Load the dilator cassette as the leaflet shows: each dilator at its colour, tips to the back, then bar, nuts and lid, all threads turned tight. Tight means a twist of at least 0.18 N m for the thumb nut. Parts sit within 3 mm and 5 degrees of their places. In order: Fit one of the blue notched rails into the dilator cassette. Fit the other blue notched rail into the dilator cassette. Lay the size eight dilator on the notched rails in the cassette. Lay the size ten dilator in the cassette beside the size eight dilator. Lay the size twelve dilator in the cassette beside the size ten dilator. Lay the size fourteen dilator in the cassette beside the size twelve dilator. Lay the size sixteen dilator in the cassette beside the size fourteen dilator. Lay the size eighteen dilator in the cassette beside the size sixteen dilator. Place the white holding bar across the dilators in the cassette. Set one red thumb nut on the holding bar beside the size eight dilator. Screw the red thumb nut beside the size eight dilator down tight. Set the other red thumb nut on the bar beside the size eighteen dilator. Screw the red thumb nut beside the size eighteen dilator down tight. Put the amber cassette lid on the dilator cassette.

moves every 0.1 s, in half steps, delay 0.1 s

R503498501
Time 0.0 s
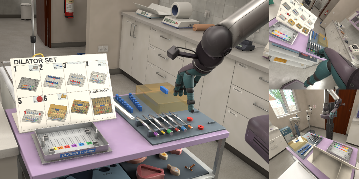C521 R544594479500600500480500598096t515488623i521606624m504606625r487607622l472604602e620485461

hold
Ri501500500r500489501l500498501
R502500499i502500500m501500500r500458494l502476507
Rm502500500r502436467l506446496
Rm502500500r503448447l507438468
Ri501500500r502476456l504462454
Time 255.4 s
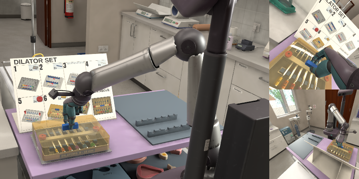C521 R451648529498600501456498590010t515533624i523559626m505559626r490543556l478541551e545554492

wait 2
R503502498t501514495i499492497m500494497
Rt501500500i500500501m499500500
Rt500498500i500502500m499502500
Rt500496500i500504500m500504500
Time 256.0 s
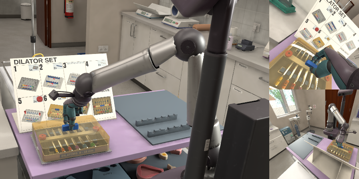C521 R452648529498600501456498590014t515531624i523560627m505560626r490543556l478541551e544554492

Rt500491500i500511499m500511500r500499502l500499501
Rt500485500i500516499m501515500r500496503l501498505
Rt500490500i500512499m501511500r500499505l500499504
Rt500495500i500505500r500499504l500499503
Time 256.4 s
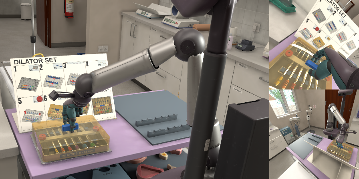C521 R452649529498600501456498590037t515521624i523572626m506572626r490541558l478540554e544555492

Rr500501505l500500502
Rt500501500
R503488501r500501503l501500502
R503470501r500500502
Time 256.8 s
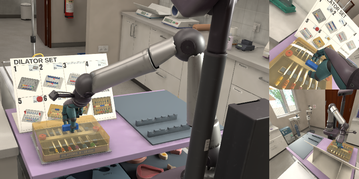C521 R452649529498600501456498590041t515519624i523574626m506575626r490541564l478540556e544554492

R503442501l500500502
R504414499l500500502
R509394496r500499501
R514386493
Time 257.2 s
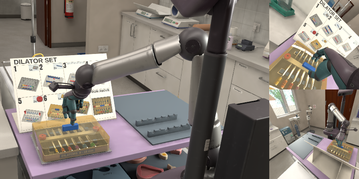C521 R452636529498600501456498590040t515519624i523574626m506575626r490541565l478539559e550553490

R520394490
R522410490
R522430493
R518450495
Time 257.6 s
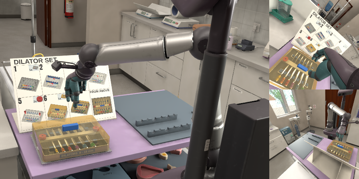C521 R455622528498600501456498590040t515519624i523574626m506575626r490540566l478539559e555551488

R512468497
R508484497
hold
hold
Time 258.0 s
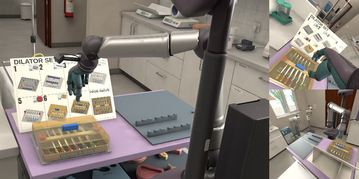C521 R456616527498600501456498590040t515519624i523574626m506575626r490540566l478539559e559551486

hold
hold
hold
hold
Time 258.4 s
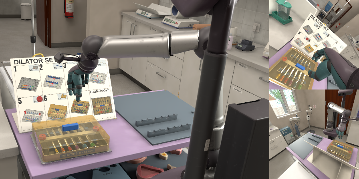C521 R456616527498600501456498590040t515519624i523574626m506575626r490540566l478539559e559551486

hold
hold
hold
hold
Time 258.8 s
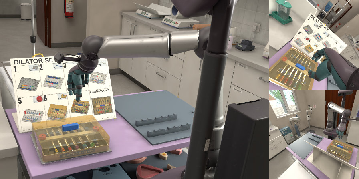C521 R456616527498600501456498590040t515519624i523574626m506575626r490540566l478539559e559551486

done
